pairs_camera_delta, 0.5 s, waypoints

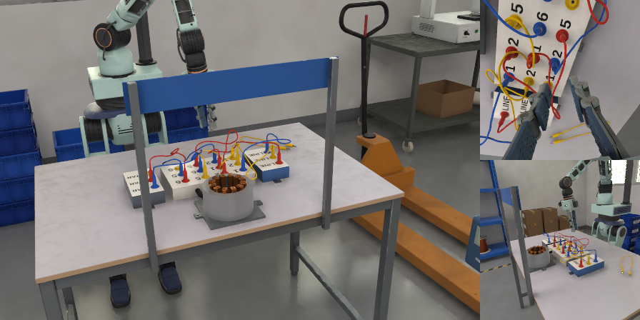R -108 -126 1632, 13 83 54, -79 -23 56, 30. Base. Camera 1546, -3 -91 -41

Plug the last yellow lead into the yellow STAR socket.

position x=+66 y=-26 z=+55 rotation rx=-16.7 ry=-25.2 rz=-3.5 | base forward=+0 left=+0 turn_left=+0.0
